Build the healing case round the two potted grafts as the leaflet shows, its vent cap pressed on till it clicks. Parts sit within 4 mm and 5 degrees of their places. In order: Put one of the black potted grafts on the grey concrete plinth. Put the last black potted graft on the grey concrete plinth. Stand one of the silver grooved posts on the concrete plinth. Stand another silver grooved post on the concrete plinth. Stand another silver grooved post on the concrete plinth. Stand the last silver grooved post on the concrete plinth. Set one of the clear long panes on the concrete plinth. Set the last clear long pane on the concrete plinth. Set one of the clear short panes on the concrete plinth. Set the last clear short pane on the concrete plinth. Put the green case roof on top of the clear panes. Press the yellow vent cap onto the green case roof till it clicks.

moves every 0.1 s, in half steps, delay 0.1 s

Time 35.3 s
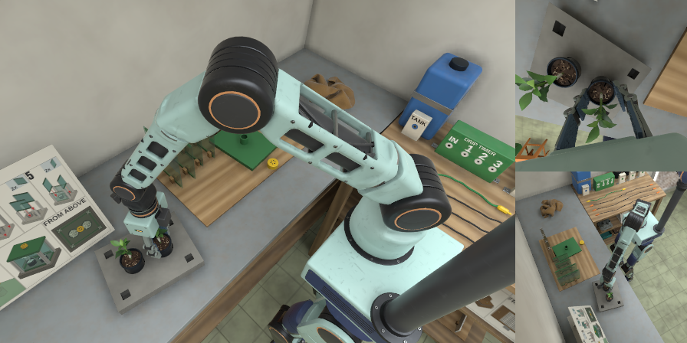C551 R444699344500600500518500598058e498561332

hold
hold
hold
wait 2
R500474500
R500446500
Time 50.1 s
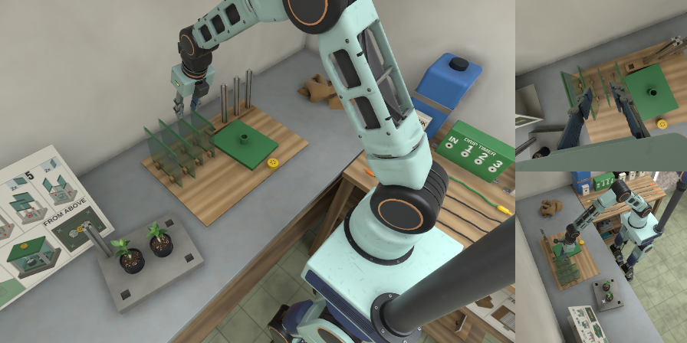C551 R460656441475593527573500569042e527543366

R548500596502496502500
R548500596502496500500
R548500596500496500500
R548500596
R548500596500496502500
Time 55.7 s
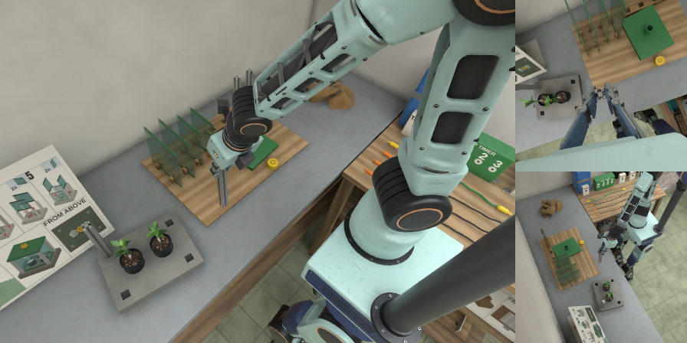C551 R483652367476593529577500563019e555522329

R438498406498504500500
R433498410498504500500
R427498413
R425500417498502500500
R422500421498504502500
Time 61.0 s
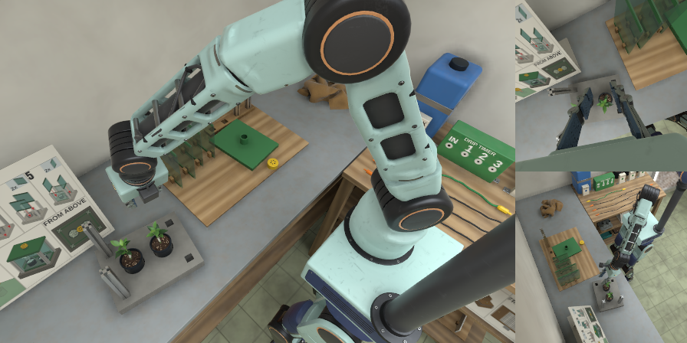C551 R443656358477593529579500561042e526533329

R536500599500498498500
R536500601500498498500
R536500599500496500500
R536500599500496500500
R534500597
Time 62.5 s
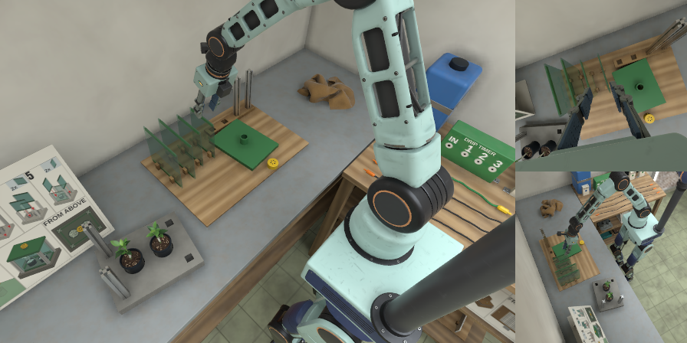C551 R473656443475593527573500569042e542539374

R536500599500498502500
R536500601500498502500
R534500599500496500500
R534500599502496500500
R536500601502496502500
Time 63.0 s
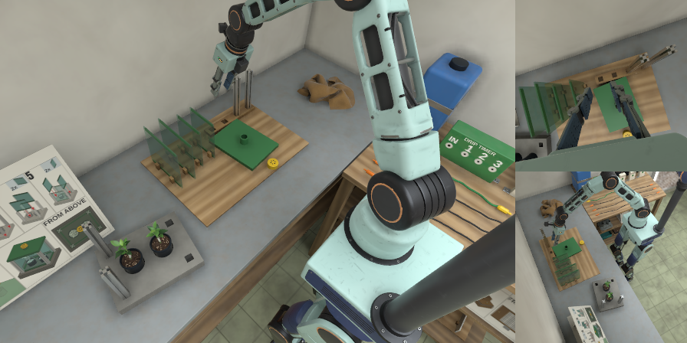C551 R483656470474593526570500571042e548549390

R536500599
R535500595502498500500
R525502572502498500500
R517500551
R509500525
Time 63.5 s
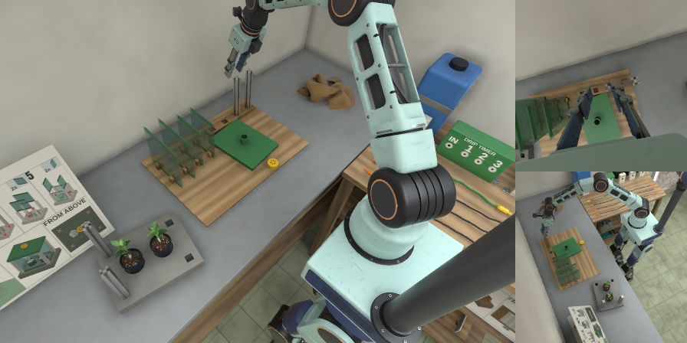C551 R490656491473593525569500572042e551563402

hold
hold
R500498500500500500500
hold
hold
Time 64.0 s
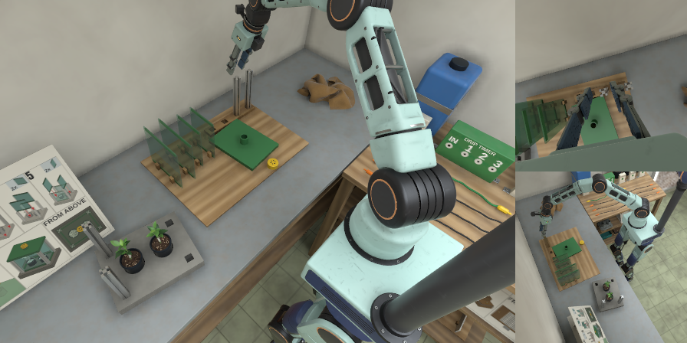C551 R491656493473593526569500573042e551563402

R500520500
R502540500
R502558500
R502562500
R502552498
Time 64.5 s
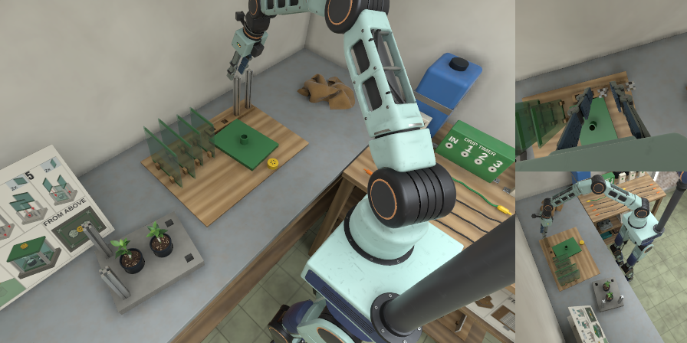C551 R491665493473593525569500573042e551568405

R500536500
R500514500502500502500
R500504500
hold
R500500500500500500465
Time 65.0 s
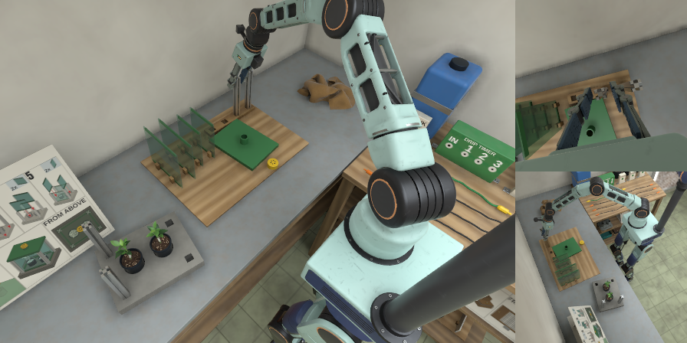C551 R492671493472592526569500573042e551569406

hold
hold
hold
hold
hold
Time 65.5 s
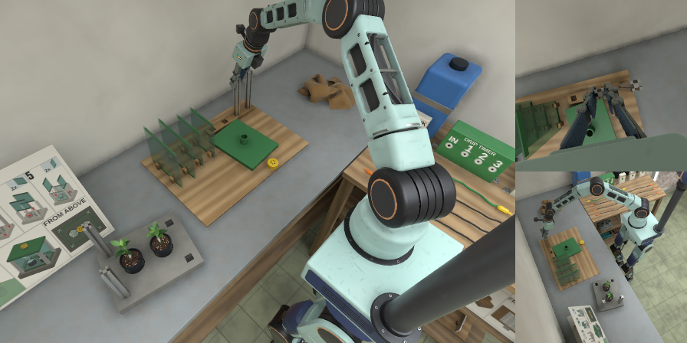C551 R492672493472592526569500573020e551569406

hold
hold
hold
hold
R500478500
R500456498
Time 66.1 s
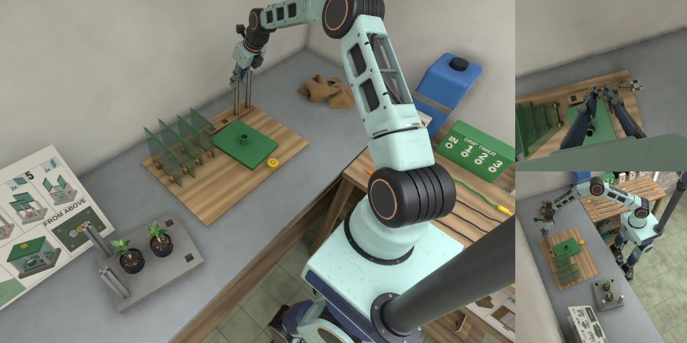C551 R491670493472592526569500573019e551568405

R501440492
R506442477
R511452447500502500500
R517464412500504500500
R520472394
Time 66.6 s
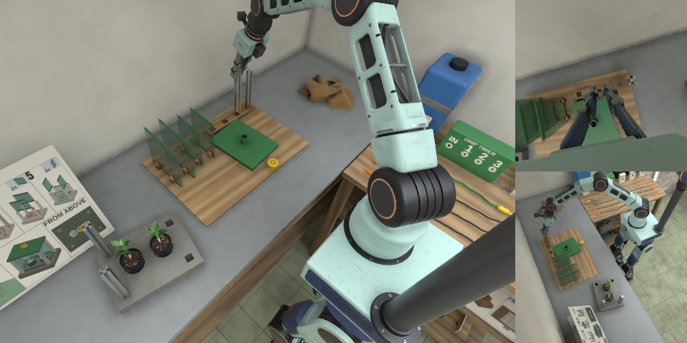C551 R494657481472592528570500571019e554552395

R520476394498504498500
R514484394496504498500
R507492391496504498500
R499496392498504498500
R491500390498504498500
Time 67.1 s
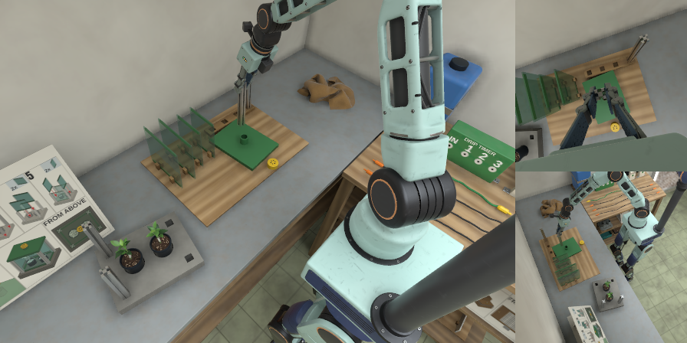C551 R497653452474592528573500569019e556535376

R483502389498504498500
R481502391498504498500
R479502392498504498500
R475504394498504500500
R468504395498504500500
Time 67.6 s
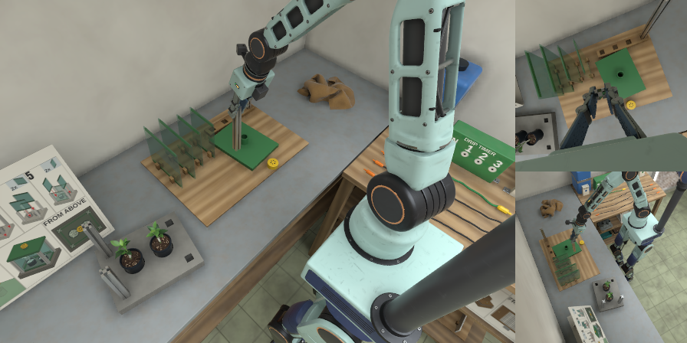C551 R492654422475592529576500566019e552527358

R460504397500504498500
R450504400500506498500
R444504405
R441504411498504500500
R435504414498504500500e467506469
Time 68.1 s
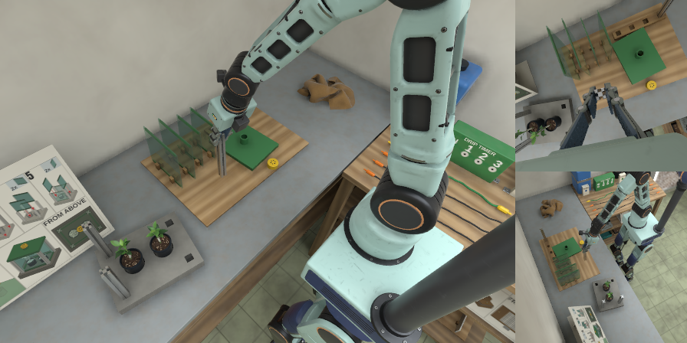C551 R480655398476593530578500563019e545526343

R429504417500504500500e463510471
R424504419500504500500
R420504423498504502500
R416506426498504502500
R417508430
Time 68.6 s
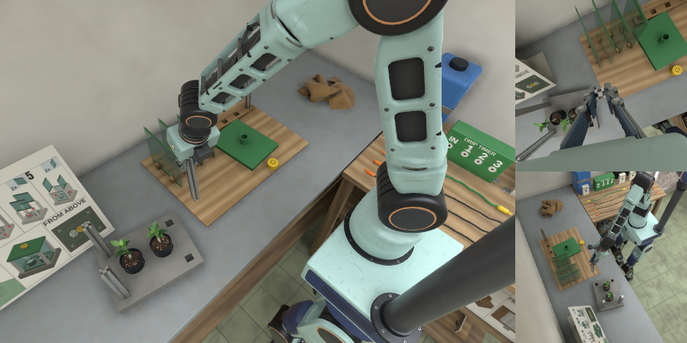C551 R460656376478593530581500559019e533530335

R421512435500504500500
R448524459
R474534478
R493524495
hold
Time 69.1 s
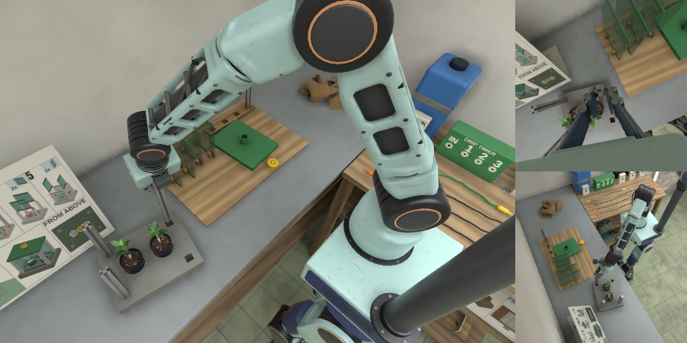C551 R445662364479593531582500557019e522536330

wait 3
R500500500
hold
hold
R498510502
R498518502
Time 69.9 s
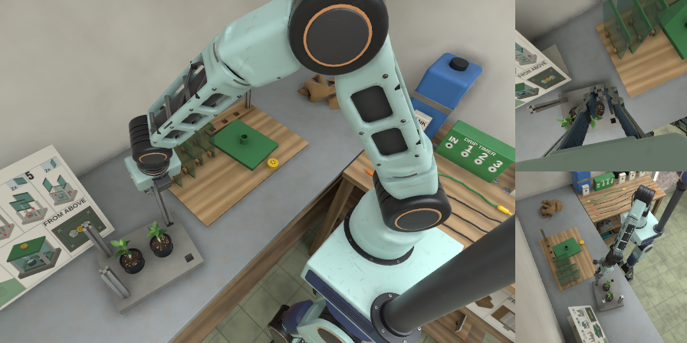C551 R445662364478593530582500557019e522536330

R498520502
R500514500
R502514500
R502516500
R500518500
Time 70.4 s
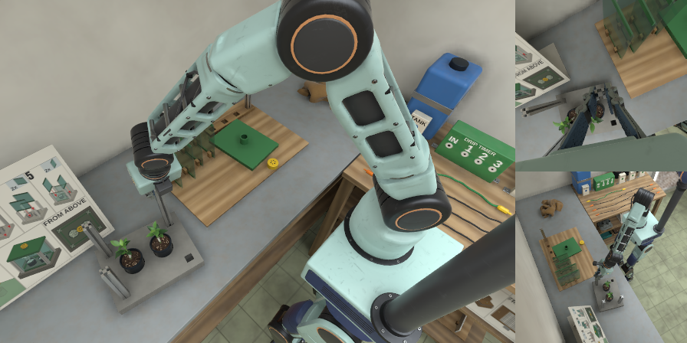C551 R445667365479593530582500557019e519538330

R500520500
R500518500
R500516500
R500508500
R500504500
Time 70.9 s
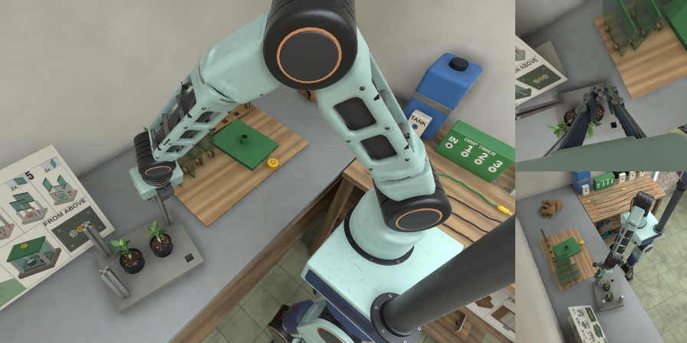C551 R445672365478593531582500557019e516540329

hold
hold
R500504500500500500517
hold
hold
hold
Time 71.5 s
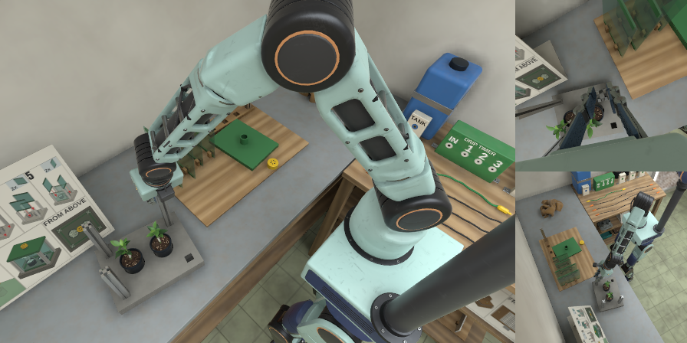C551 R445672365478593531582500558036e516541329

hold
hold
hold
R500474500
R500446502500500500506
R505424510
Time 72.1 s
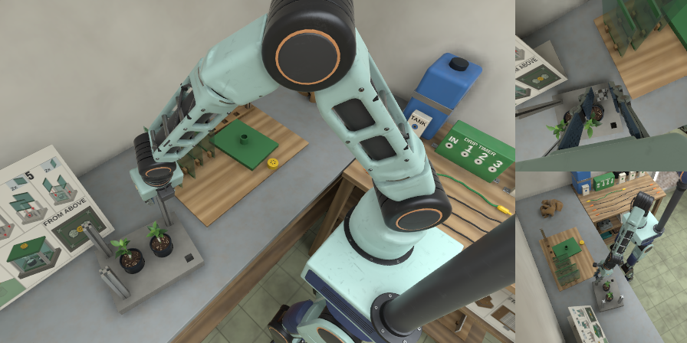C551 R445669365478593531582500558036e519538330

R510420523
R522448556502498500500
R535484587502496502500
R540502601502496502500
R544502604502496502500
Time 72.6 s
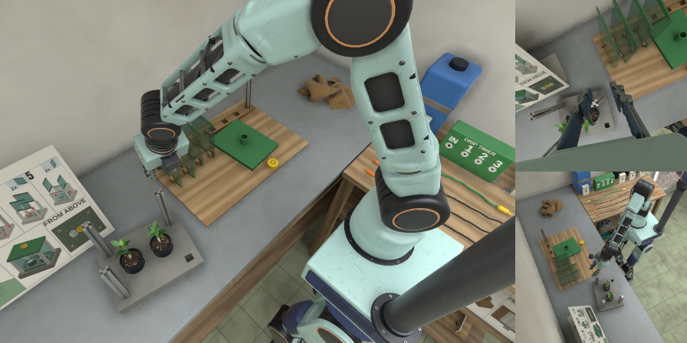C551 R452656382477592531581500559042e529532338

R544500600502496502500
R542500600502496502500
R540500601502496502500
R542502600502496502500
R542500600502496502500
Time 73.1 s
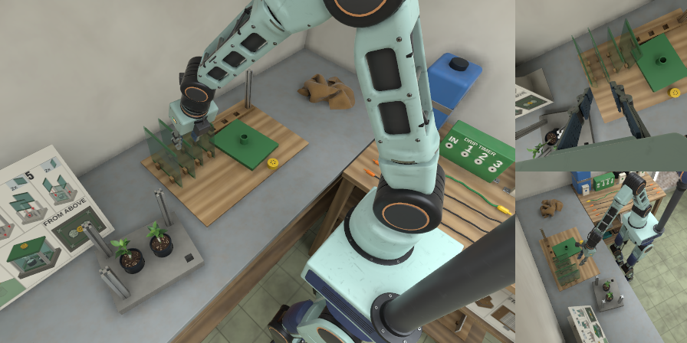C551 R462656406474591532578500562042e535532352

R542500602502496502500
R540500601502496502500
R542500600502496504500
R542500600502496504500
R542500600504496502500
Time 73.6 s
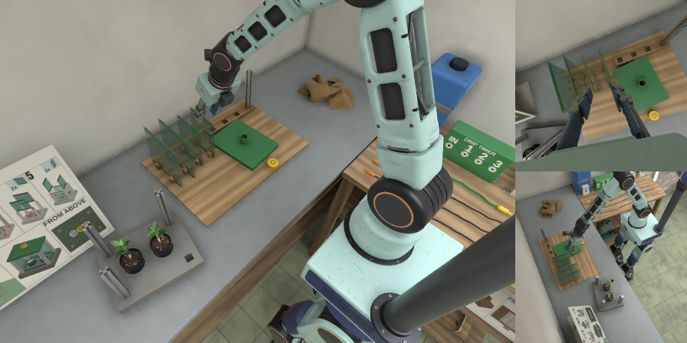C551 R475656437471590533575501566042e544535369

R542500600504496502500e545524566
R540500599502496504500e549528568
R542500602502496504500e548532564
R542500600502496502500
R542500600502496502500
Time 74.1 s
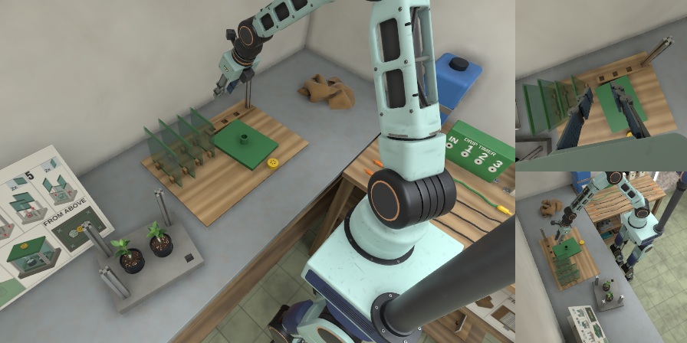C551 R486656464468589533573500569042e556543387

R542500602504496504500
R542500600504496504500
R542500600504496504500
R540500599502496504500
R540500597
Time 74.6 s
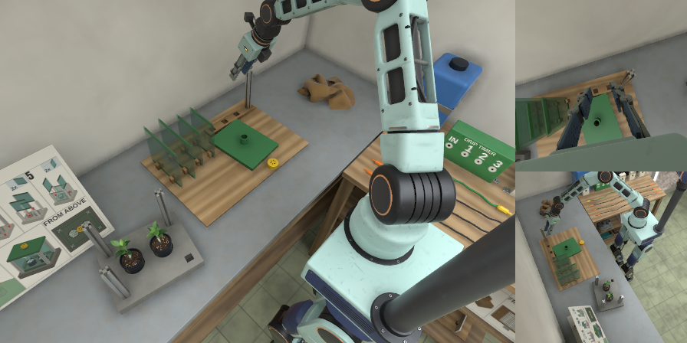C551 R498656492465587533570501572042e566558402

R532500577504498502500
R521500552504498502500
R511500527
hold
hold
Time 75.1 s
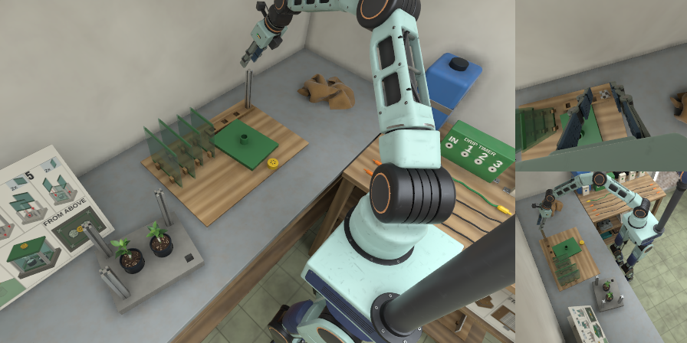C551 R503656504464587534569500573042e568567408

hold
hold
hold
R500520498
R502540498
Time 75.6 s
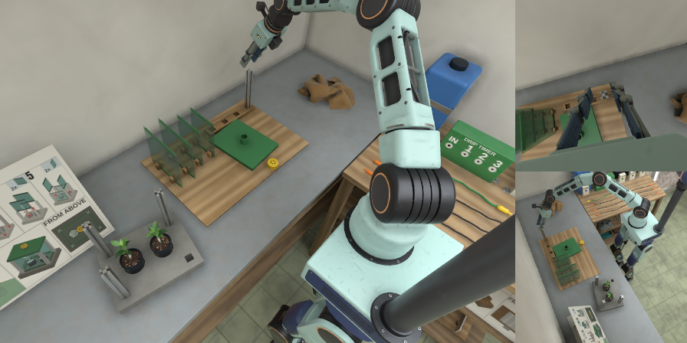C551 R503657504464587535569500572042e568567408

R500558500
R500560500
R500550498
R500534500
R500516500
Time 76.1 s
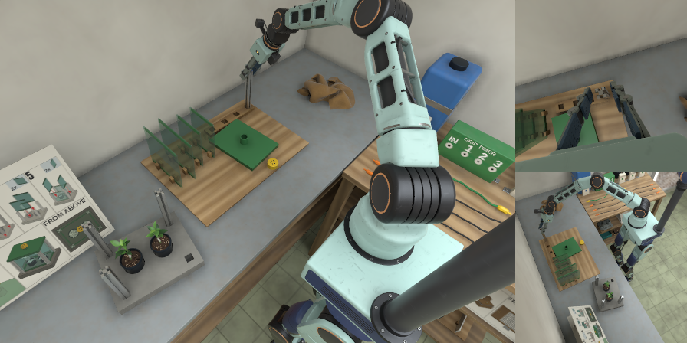C551 R503672504464587534569500573042e567573411

hold
hold
R500500500500500500465
R500500500
hold
hold
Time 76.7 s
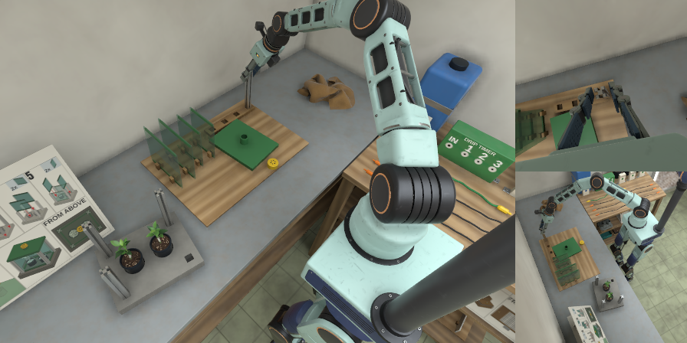C551 R503672504464587534569500573025e567573411

hold
hold
hold
hold
R500478500
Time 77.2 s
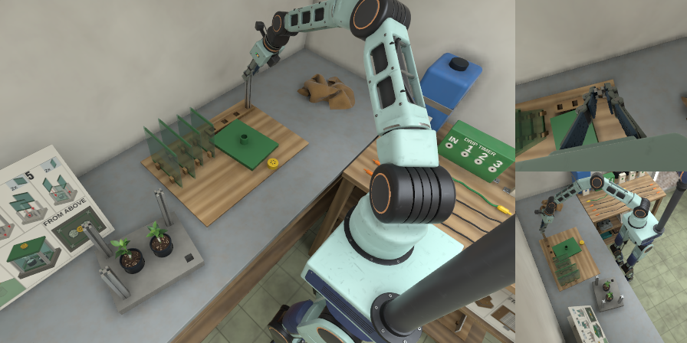C551 R503672504464587534569500573019e567573411

R500456500
R499440492
R496444476
R486458443500502500500
R477472412500504500500
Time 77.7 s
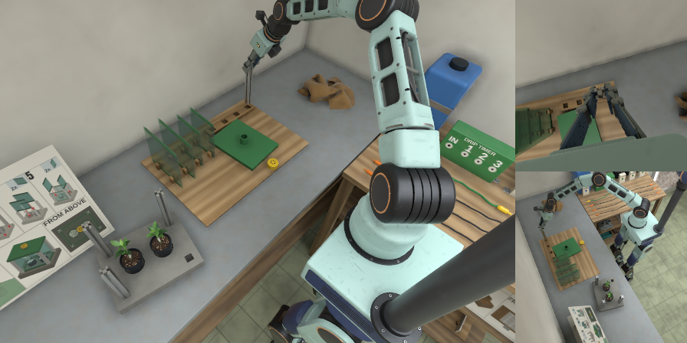C551 R502659498464586535569500572019e568562405

R476482396
R475484394498504498500
R475484394
R475484394498502498500
R473488392498504500500
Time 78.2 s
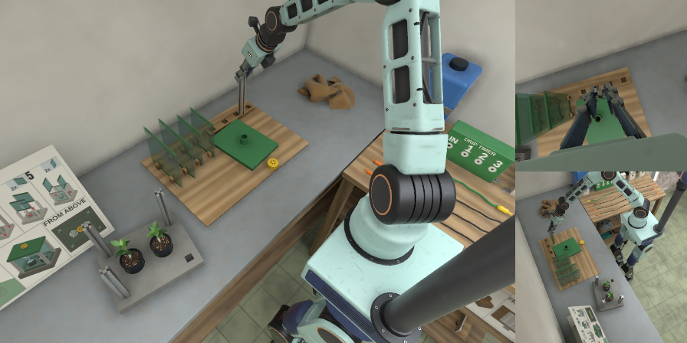C551 R496655473465586536572500570019e563542388

R475492392
R475498394498502498500
R475500394498504498500
R473502392
R473502394500504498500
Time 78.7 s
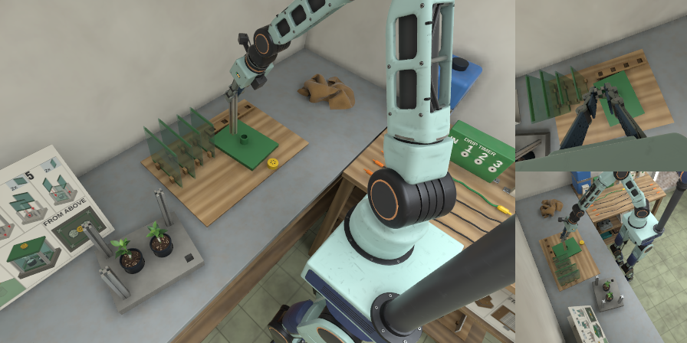C551 R489653443466586537574500567019e554531368

R476504396500504498500
R476504396500504500500
R476502398498504500500e472486424
R476502402e479488430
R477502410500502498500e479492432
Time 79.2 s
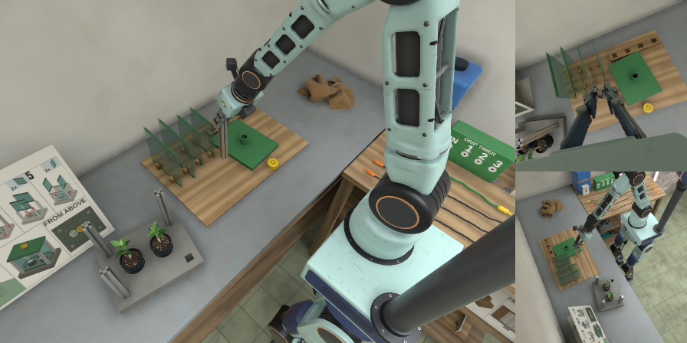C551 R482654413467586538576500564019e545526347

R477504410500504498500e481496430
R476504404500504500500e485498429
R476502398500504500500e491498431
R473502394500504500500e493500430
R473504392500504500500
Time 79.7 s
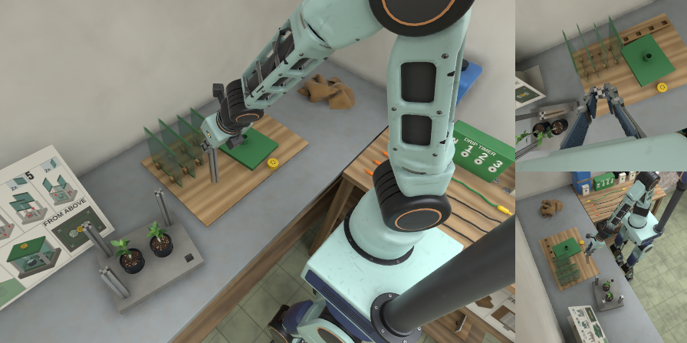C551 R476655389469586539578500562019e542525327

R473504390500504500500
R475504392500504500500
R475504394
R473504392498502500500
R473504394498504500500
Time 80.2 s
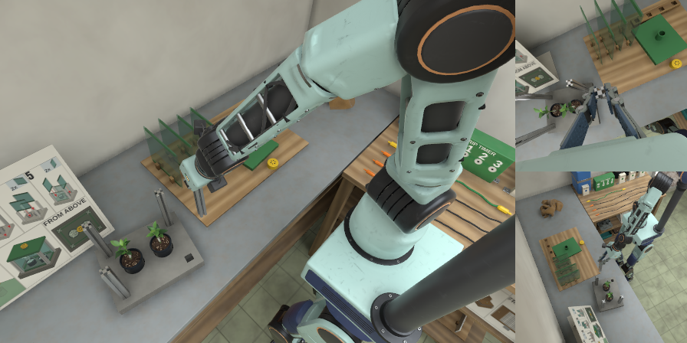C551 R469656360470586541581500559019e542527313

R473508394
R479516410500502500500
R489528445
R494532477498500500500
R497520494
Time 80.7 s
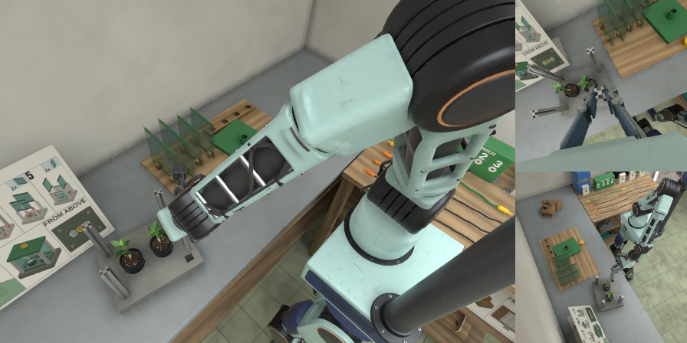C551 R464661338472586542582499557019e538531302

hold
hold
hold
hold
hold
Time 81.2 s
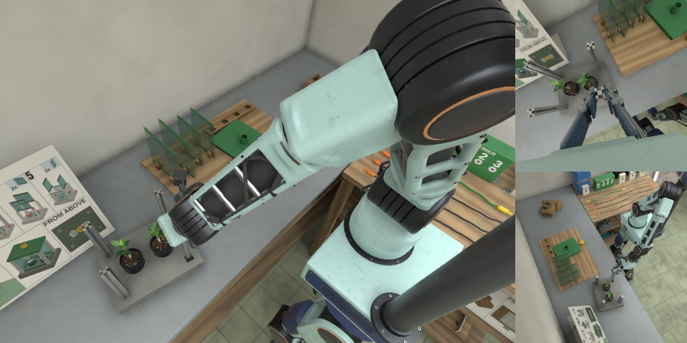C551 R464662338471587541582500557019e537532302

hold
R498506496
R497510492
R499512492
R499510494
R500512498
R500514500
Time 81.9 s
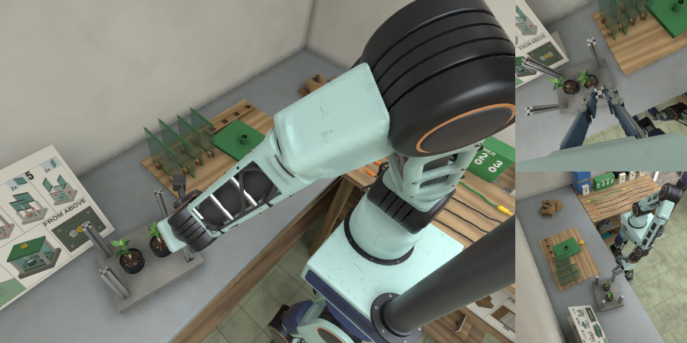C551 R464665336471587541582500557019e535534299

R500516502
R500516500
R500516500
R500518500
R500520500
